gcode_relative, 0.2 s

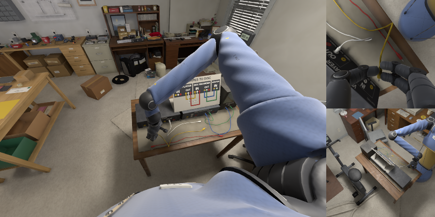R 518 -54 109, 17 -2 -99, -71 69 -13, 2, tips 0 -15 160, 15 7 161, -15 11 162. Base. Camera 133 -21 809, 65 -15 -75, -23 -97 0

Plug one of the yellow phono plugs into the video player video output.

G91 G1 X19.6 Y-44.2 Z-14.6 A-0.6 B-0.3 C-13.0 S0.0
